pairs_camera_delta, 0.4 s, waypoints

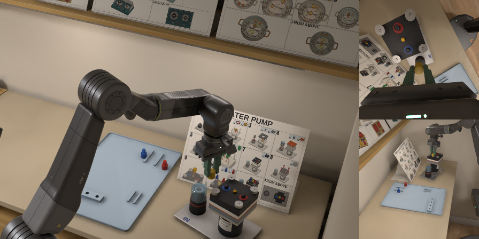R 100 161 1556, -4 83 56, -83 28 -47, 23. Base. Camera 1219, 4 -83 -56

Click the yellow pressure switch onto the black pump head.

position x=+69 y=+24 z=-31 rotation rx=-0.4 ry=+0.5 rz=-0.2 grip=-23 | base forward=+0 left=+0 turn_left=+0.0
